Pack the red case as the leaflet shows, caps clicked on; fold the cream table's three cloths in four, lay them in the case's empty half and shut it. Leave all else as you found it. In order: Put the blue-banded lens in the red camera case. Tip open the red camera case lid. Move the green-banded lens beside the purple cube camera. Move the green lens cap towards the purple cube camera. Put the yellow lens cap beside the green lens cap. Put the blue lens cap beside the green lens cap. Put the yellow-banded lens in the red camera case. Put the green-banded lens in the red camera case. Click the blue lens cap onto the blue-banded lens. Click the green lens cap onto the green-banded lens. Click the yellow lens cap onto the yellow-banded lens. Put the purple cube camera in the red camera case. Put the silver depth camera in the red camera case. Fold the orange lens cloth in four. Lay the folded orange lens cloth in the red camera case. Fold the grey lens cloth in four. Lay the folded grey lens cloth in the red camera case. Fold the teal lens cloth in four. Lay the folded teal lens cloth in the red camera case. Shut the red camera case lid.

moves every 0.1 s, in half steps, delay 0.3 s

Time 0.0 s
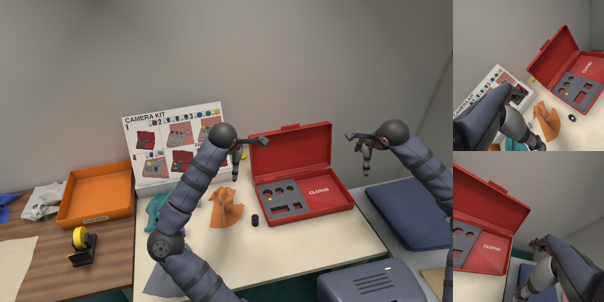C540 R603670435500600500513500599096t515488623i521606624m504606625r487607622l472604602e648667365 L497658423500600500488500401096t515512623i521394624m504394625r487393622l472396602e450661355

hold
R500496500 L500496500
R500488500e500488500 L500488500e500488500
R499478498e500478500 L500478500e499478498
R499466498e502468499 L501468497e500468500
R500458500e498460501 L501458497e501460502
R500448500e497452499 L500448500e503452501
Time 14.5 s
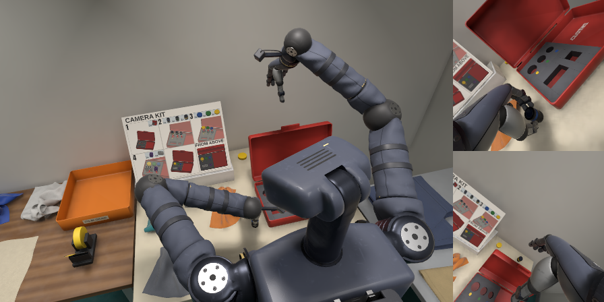C540 R533620472500600500477500597096t515488623i521606624m504606625r487607622l472604602e600617422 L511731424500600500495500400027t515475624i524434625m506434625r490460566l478461560e436650391

Lt501486496i499505498m500504497r500500497l501500497
Lt501481495i499508498m500507497
Lt501483495i499508497r500500497l501500497
Li498510497m500508497r500500497l501500497
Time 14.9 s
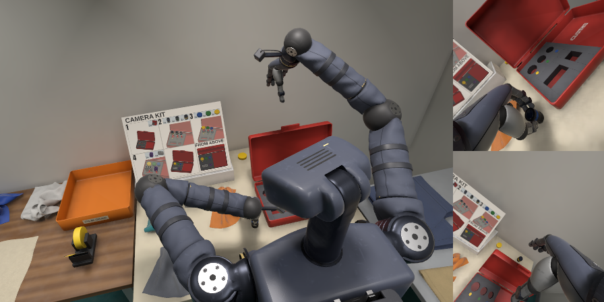C540 R533620472500600500477500597096t515488623i521606624m504606625r487607622l472604602e600617422 L511731424500600500495500400023t515475625i524436626m506437626r490460566l479461560e436650391

Li498510497r500500497
Lt501484495r500500497l500500498
Lr500500497l500500498
hold
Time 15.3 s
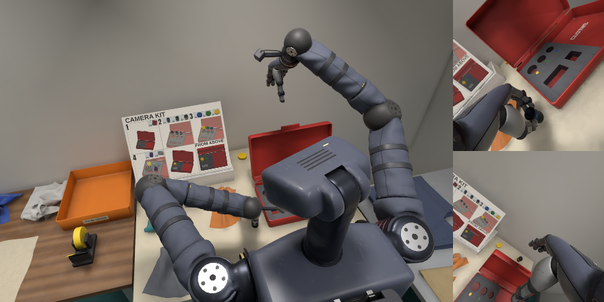C540 R533620472500600500477500597096t515488623i521606624m504606625r487607622l472604602e600617422 L511731424500600500495500400020t515472624i524436625m507437625r490460562l479461556e436650391

Lm499508497r500499498l500499498
hold
L500488500
L501470502r499499498l500499499
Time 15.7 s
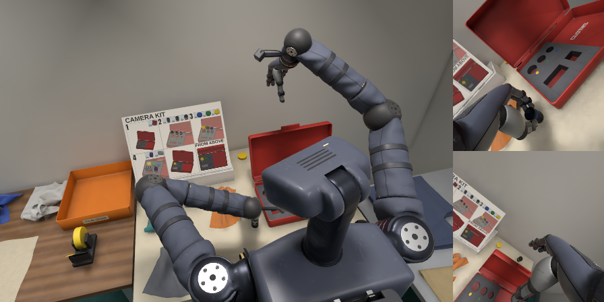C540 R533620472500600500477500597096t515488623i521606624m504606625r487607622l472604602e600617422 L511731424500600500495500400020t515472624i524436625m506437625r491460559l479461553e436650391

L504450503
L506434503e498452492
L517438516r500498499l500499499e509454500
L534456534e531470515
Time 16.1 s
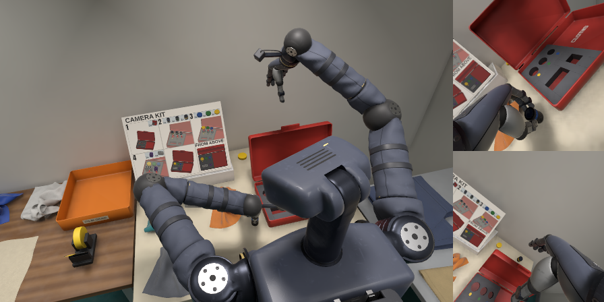C540 R533620472500600500477500597096t515488623i521606624m504606625r487607622l472604602e600617422 L511727424500600500495500400020t515472624i524436625m506437625r490459557l479459552e435649391

L549476549e546486527
L554492555e554500532
L554500555e555504531
L556500554e556504529
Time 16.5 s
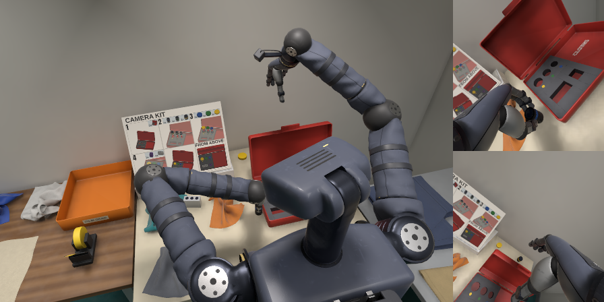C540 R533620472500600500477500597096t515488623i521606624m504606625r487607622l472604602e600617422 L518715431500600500495500400020t515472624i524436625m506437625r490457556l478458551e441640393

L556498554e557508526
L554498555e556512524
L554498555e557510522
L556500554e558512519
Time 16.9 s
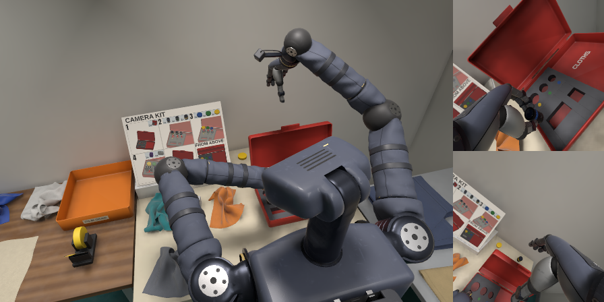C540 R533620472500600500477500597096t515488623i521606624m504606625r487607622l472604602e600617422 L530715443499600500495499400020t515472624i524436625m506437625r490457556l478458551e454641400

L556500554e561516517
L554500555502500499500
L550508550e552540513
L543524543e541564510
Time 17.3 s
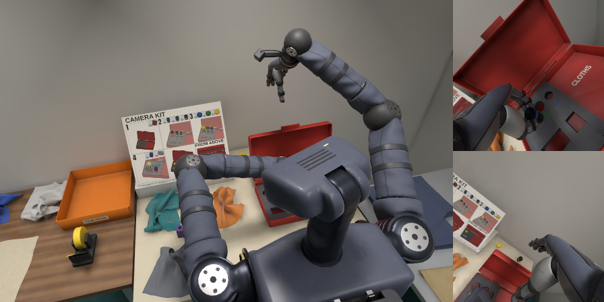C540 R533620472500600500477500597096t515488623i521606624m504606625r487607622l472604602e600617422 L542715455499600499495499400020t515472624i524436625m506437625r490457556l478458551e467644404

L529536528e527572508
L511534512e513564502
L501524502e499542498
L497512499
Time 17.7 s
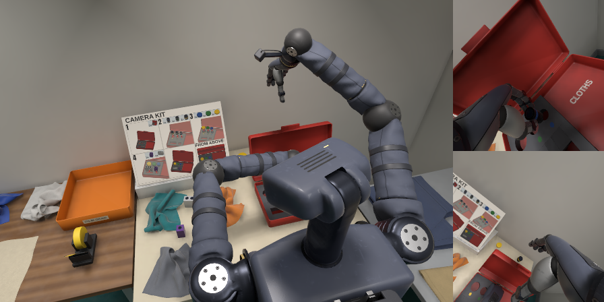C540 R533620472500600500477500597096t515488623i521606624m504606625r487607622l472604602e599618422 L551720464500600499494499400020t515472624i524436625m506437625r490457556l478458551e477656406

hold
hold
hold
L501500502
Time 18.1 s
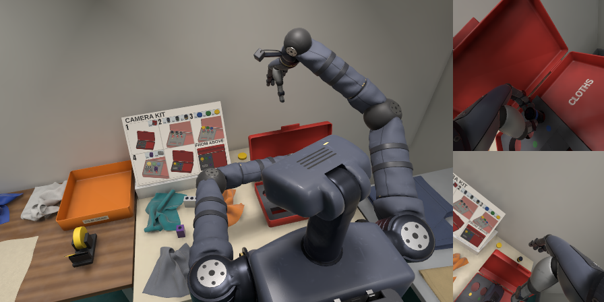C540 R533620472500600500477500597096t515488623i521606624m504606625r487607622l472604602e600617423 L551723464500600500494500400020t515472624i524436625m506437625r490457556l478458551e477661406

L504504503e504516500
L504508503t500484495e504520500
L501510502e502520499
L501508502e498522496
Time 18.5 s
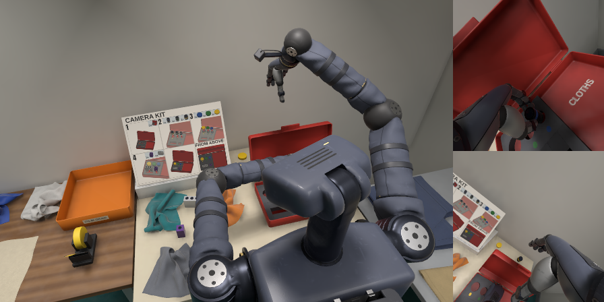C540 R533620472500600500477500597096t515488623i521606624m504606625r487607622l472604602e600617423 L551723465500600500494500400020t515472624i524436625m506437625r490457556l478458551e477661406

L499510498e498524496
L499510498e498522496
L500512500e501522497
L500512500e500524496
